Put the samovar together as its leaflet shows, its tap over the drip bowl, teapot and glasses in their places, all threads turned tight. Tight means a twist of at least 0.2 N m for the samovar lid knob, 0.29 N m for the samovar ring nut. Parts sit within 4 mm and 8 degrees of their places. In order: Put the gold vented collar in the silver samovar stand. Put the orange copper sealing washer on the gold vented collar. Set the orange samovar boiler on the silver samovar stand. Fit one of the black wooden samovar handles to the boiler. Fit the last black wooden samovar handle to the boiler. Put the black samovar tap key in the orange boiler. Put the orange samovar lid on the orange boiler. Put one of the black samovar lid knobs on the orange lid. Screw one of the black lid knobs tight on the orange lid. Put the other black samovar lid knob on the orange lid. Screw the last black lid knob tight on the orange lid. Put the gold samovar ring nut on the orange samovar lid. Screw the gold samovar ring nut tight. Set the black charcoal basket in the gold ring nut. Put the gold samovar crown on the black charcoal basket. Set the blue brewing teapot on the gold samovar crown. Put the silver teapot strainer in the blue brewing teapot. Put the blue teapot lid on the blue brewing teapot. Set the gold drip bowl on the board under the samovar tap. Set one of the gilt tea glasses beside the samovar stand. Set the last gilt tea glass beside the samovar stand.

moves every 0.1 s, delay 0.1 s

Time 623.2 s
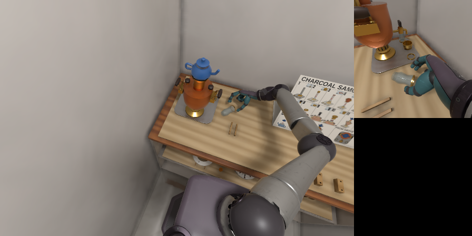C559 R589695392448580470450500587059t515510624i524584625m507584625r490540566l479539559e621630300

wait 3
R499503499
R499508499500499500500
R499515499
R499518499
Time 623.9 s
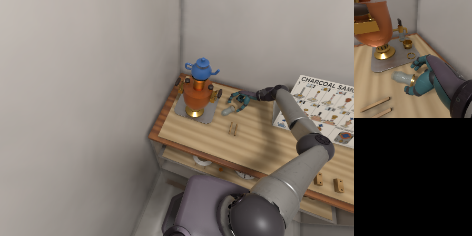C559 R589697392449580470450500586059t515510624i524584625m507584625r490540566l479539559e621631301

R499518499
R500514499
R500509499
hold
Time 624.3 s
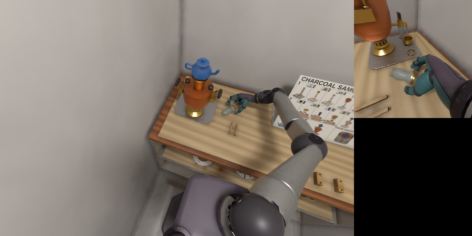C559 R589703392449580470449500586059t515510624i524584625m507584625r490540566l479539559e619634302

hold
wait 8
Rt500505500i500495500m500495500
hold
Rt500505500i500495500
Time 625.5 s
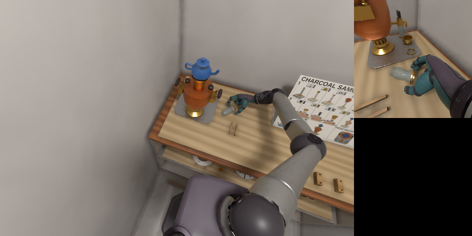C559 R589704392449580470449500586055t515511625i524582625m507582625r490540566l479539559e618635303

Rt500504500i500495500m500495500
Rt500504500i500495500m500495500
Rt500504500i500495500m500495500
Rt500504500i500495500m500495500
Rt500504500i500495500m500495500
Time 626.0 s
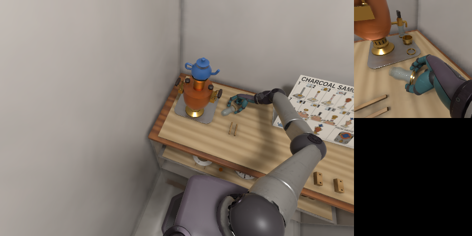C559 R589704392449580470449500586043t515517625i524575626m507575625r490540566l479539559e618635303

Rt500499500i500495500m500501500
Rt500501500i500499500m500499500
Rt500506499i500498499m500498499r500500499
Rt500512498i499497499m499495499r500500497l500500497
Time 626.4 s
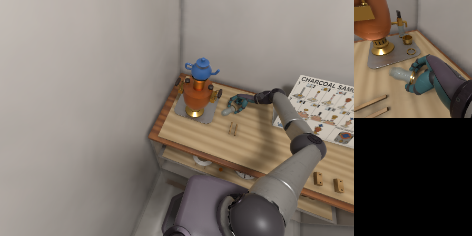C559 R589704392449580470449500586041t515517625i524571626m507574625r490540566l479539559e618635303

R500497499t500510498
R500492499t500509499i499496500r500500497l501500497
R500487500i500495499m500495499r500500497l501501498
R499485499r500500497l501501498
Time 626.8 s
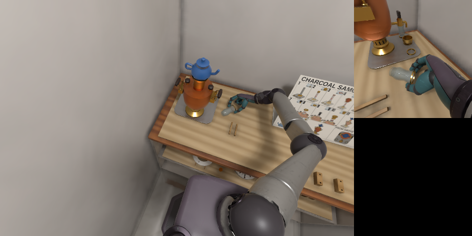C559 R589703392449580470449500586038t515519624i523572625m506574625r490540563l479539557e619634302

R499487499r500500497l500500498
R500491499r500500497l500500498
hold
Ri499497500r500501498l500501498
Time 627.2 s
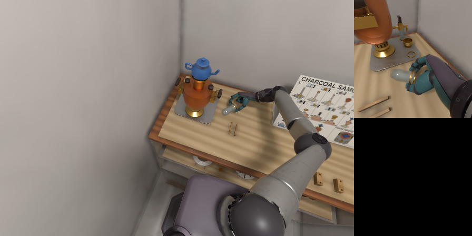C559 R589699392449581470449500586038t515519625i524571625m506573625r490540560l479540554e620632302

R499499499
R499499499
Rr499501499l500501499
hold
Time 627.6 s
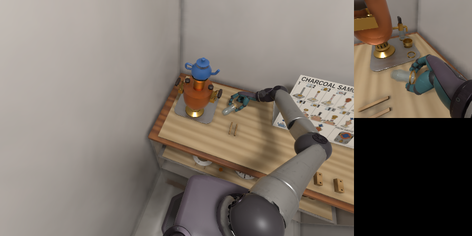C559 R589699392449580470449500586038t515519625i523571626m506573625r491541558l479541552e620632302

hold
Rt501508499i500496499r500501499
hold
R499499499
hold
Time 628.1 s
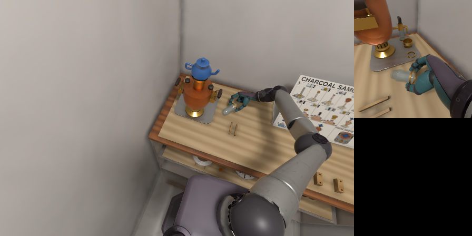C559 R589699392449580470449500586038t515519625i524571626m506573625r490542557l478542552e620632302

hold
R497490504503496496500
R494480508506492491500e497486509
R490469513511485485500
R486465515515479480500
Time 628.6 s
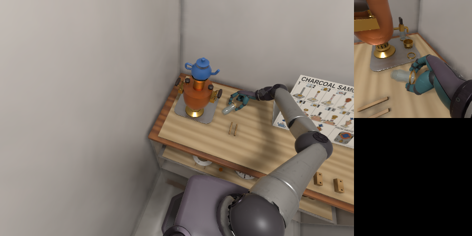C559 R588697393453583470446500584038t515519625i524570626m506573625r490542557l478542552e620630303

R483465516519475478500
R479467516523473477500
R478471514526472478500
R475475513528471480500t502509499i499496499e501479500
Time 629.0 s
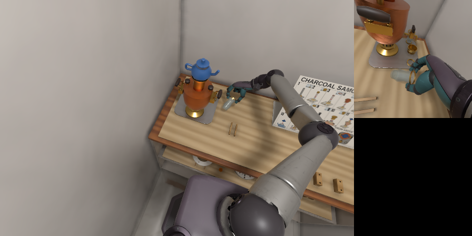C559 R584687399481596480426499567038t515519625i524570626m506573625r490542557l478542551e618619306

R474480513530471482500t502511498m500495499r500501499e503488497
R472484513531471485500t502512498i499495499m500494499e504497496
R470490513532472488500t501512498
R469498512533472490500m500494498
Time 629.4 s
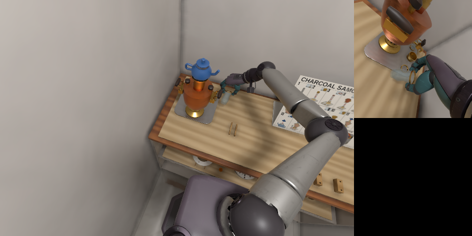C559 R576680405505599512408500538038t516519624i524571625m506573625r490543556l478542551e619613306

R470508511532473493500t500512498l500500499
R472516510530475496500
R479522507524480498500
R486524504519485500500e498545492
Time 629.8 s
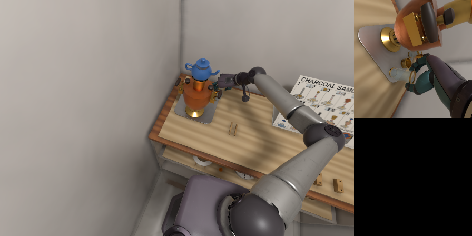C559 R566681410504587549400500507037t516519624i524571625m506573625r490543556l478542551e620620304

R493518502512491500500e497532496
Re498519497
hold
hold
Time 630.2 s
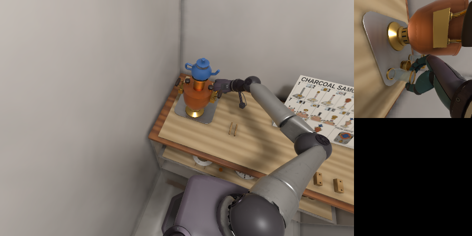C559 R562687412496578563400500493037t516519624i524571625m506573625r490543556l478542551e620632302

hold
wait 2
R500500498503500499500
R501501497505500499500
R501502497505500499500t499512498
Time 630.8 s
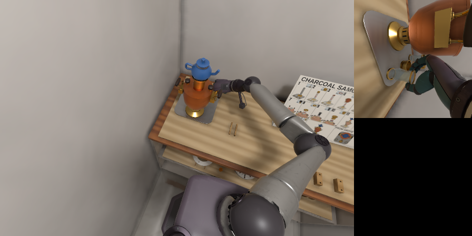C559 R562687412496577563400500493037t516519624i524571625m506573625r490543556l478542551e620632302

hold
hold
R500499499
hold
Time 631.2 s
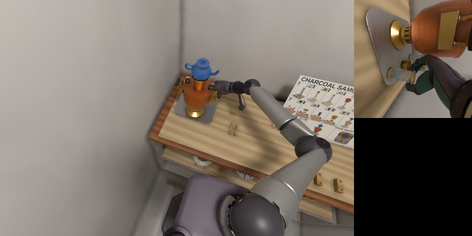C559 R562687412497574567400502493037t515519624i524571625m506573625r490543556l478542551e621633300

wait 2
R500501499
R500504499500500501500
R500506499
R500506499
hold
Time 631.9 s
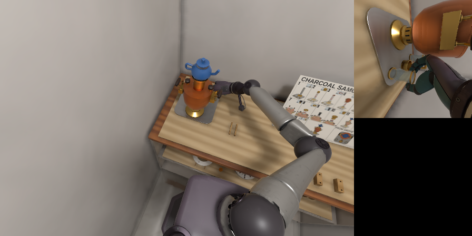C559 R563689412496575567400501493037t515519624i524571625m506573625r490543556l478542551e621634300

hold
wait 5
Rt501506499i499497499m500497499
Rt501500500i500499500m500499500
Rt500498500i500502500m500502500
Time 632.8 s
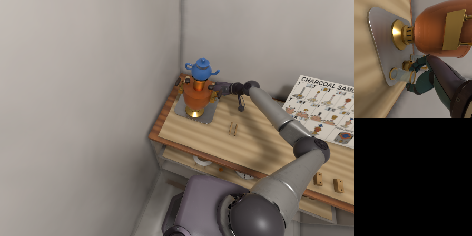C559 R563690412496574567400501493038t515519624i523571625m506573625r490543556l478542551e621635300

Rt500496500i500505500m500504500
Rt500491500i500514500m500511500r500499502l500499501
Rt500490500m500510500r500497503l501498505
Rt500494500m500507500r500499505l500499504
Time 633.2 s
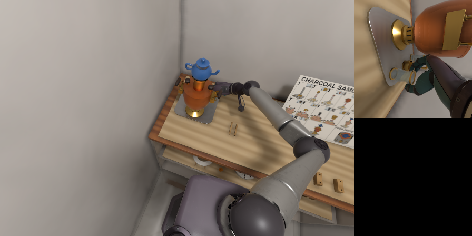C559 R563690412496574567400501493047t515515624i523576625m506578625r490543556l478542551e621635300

Ri500502500m500502500r500499504l501498504
Rt500501500r500501505l501499504
Rr500499505l501499504
R500495499r500499504
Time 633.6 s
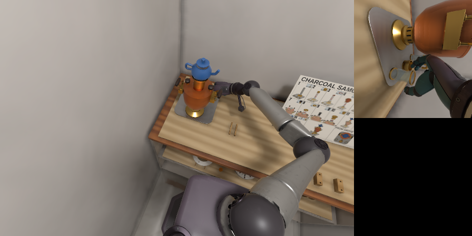C559 R563690412496574567400501493061t515509624i524584626m506584625r490541561l479539556e621635300

R501488499r500499503
R503479499l500500501
R506473499
R512468498
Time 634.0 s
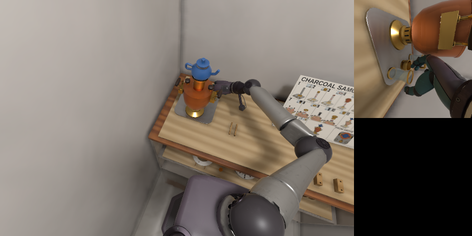C559 R563687412496574567400501493060t515509624i524584626m506584625r490540566l479539559e621633300

R519463497e508486493
R527459496
R534456495
R537456494
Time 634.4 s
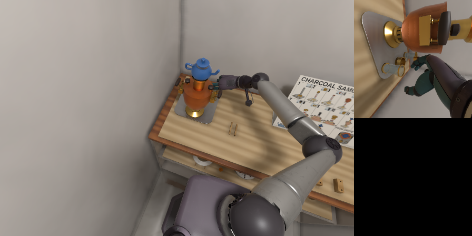C559 R568675412496574567400501493060t515509624i524584626m506584625r490540566l479539559e624628298

R537460493
R533466494
R527474495
R518482496
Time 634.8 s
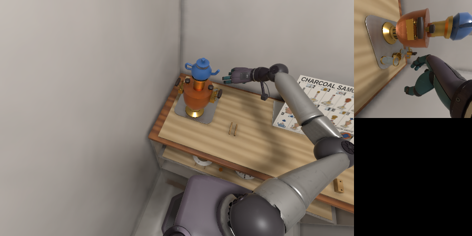C559 R581662410496574567400501493060t515509624i524584626m506584625r490540566l479539559e627621294

R509490497
hold
R501498499
hold
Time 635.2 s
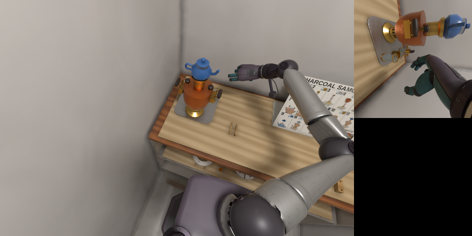C559 R585657409496574567400501493060t515509624i524584626m506584625r490540566l479539559e628619292

hold
hold
hold
hold
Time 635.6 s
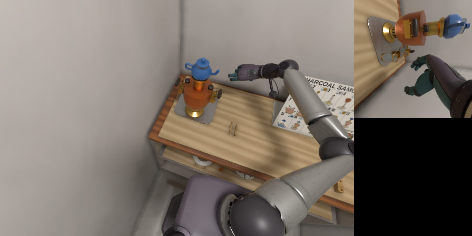C559 R585657409496574567400501493060t515509624i524584626m506584625r490540566l479539559e628619292

hold
hold
hold
hold
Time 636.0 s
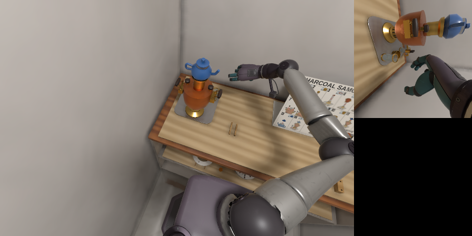C559 R585657409496574567400501493060t515509624i524584626m506584625r490540566l479539559e628619292

done
